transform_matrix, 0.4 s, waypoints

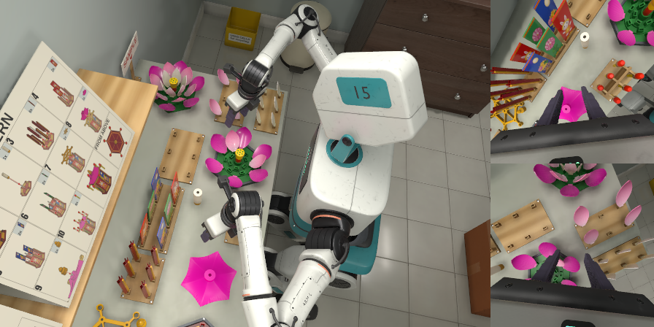R 397 -158 121, 13 -6 -99, -50 -87 -1, 61. L 346 260 148, 24 0 -97, -63 -76 -16, 46. Base. Camera 286 651 1265, 3 -49 -87, -96 -27 12
right matrix: 0.857 -0.499 0.132 0.397 -0.495 -0.867 -0.064 -0.158 0.147 -0.010 -0.989 0.121; gripper: 0.061
left matrix: 0.740 -0.627 0.244 0.346 -0.646 -0.763 -0.001 0.260 0.187 -0.157 -0.970 0.148; gripper: 0.046
base: 0.000 0.000 0.000

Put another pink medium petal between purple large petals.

right matrix: 0.980 0.035 0.198 0.411 0.033 -0.999 0.014 -0.227 0.199 -0.007 -0.980 0.100
left matrix: 0.738 -0.629 0.244 0.346 -0.647 -0.762 -0.006 0.260 0.190 -0.153 -0.970 0.147
